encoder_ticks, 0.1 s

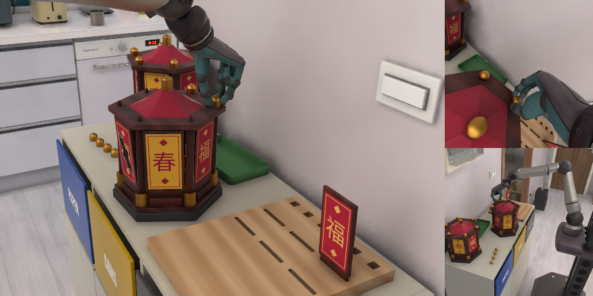R joints 45 35 57 84 -34 41 8, 642 -21 1120, -1 0 -100, 99 16 -1, 12, tips 16 31 124, 24 59 125, 6 58 124, -9 40 58, -21 40 53. Torso joints 700. Base. Camera 155 -830 1450, 48 77 -42, 85 -52 2
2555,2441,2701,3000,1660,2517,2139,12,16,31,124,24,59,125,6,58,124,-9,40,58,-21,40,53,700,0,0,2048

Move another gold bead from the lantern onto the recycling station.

2563,2428,2707,3007,1667,2519,2140,0,18,56,115,22,48,121,6,50,120,-10,41,57,-21,41,51,700,0,0,2048
